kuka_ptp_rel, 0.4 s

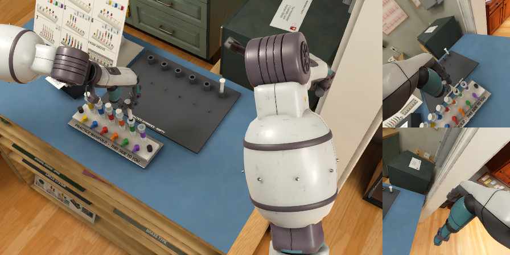R joints 113 31 -46 91 57 -109 42, 792 -155 492, 0 0 -100, 100 0 0, 119, tips 21 -14 152, 30 130 154, 6 130 155. L joints 129 73 -103 128 64 -67 59, 633 291 196, 0 0 -100, -100 5 0, 0, tips 22 -50 153, 34 -68 154, 9 -71 154. Torso joints 474. Base. Camera 285 -440 1189, 36 44 -82, 76 -65 -2

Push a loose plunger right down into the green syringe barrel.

R: PTP_REL {A1 0.23, A2 -0.06, A3 0.04, A4 -0.10, A5 0.01, A6 -0.08, A7 -0.05}
L: PTP_REL {A1 2.10, A2 -0.68, A3 -2.67, A4 1.22, A5 -2.99, A6 -1.08, A7 1.77}
SET_torso({t1 -1.2})
